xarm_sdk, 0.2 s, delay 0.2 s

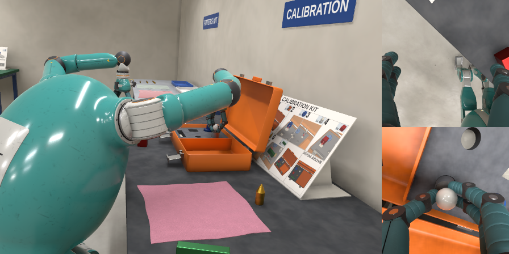R 657 -109 92, 3 3 -100, 18 98 3, 13, tips 0 -17 145, 12 12 146, -12 15 146. L 458 295 131, 0 0 -100, 0 -100 0, 126, tips 0 75 145, 12 -74 147, -12 -74 147. Base. Camera -490 -821 441, 78 58 -25, 61 -79 7
right.set_servo_cartesian([656.9, -109.2, 91.8, 178.0, 1.2, 169.4])
right.set_gripper_position(86)
right.move_thumb(0.0, -16.6, 144.6)
right.move_index(11.5, 11.8, 145.8)
right.move_middle(-11.5, 14.6, 146.4)
left.set_servo_cartesian([458.0, 295.0, 131.5, 180.0, 0.0, 0.0])
left.set_gripper_position(850)
left.move_thumb(0.0, 75.1, 145.4)
left.move_index(11.5, -74.0, 146.6)
left.move_middle(-11.5, -74.0, 146.6)
base.move(0.0, 0.0, 0.0)

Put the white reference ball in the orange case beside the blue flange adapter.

right.set_servo_cartesian([656.2, -109.6, 74.0, 178.0, 1.2, 169.4])
right.set_gripper_position(0)
right.move_thumb(0.0, -3.2, 139.0)
right.move_index(11.5, 1.7, 142.0)
right.move_middle(-11.5, 1.0, 141.3)
left.set_servo_cartesian([457.9, 294.9, 131.5, 180.0, 0.0, 0.0])
base.move(-0.2, 0.1, 0.0)
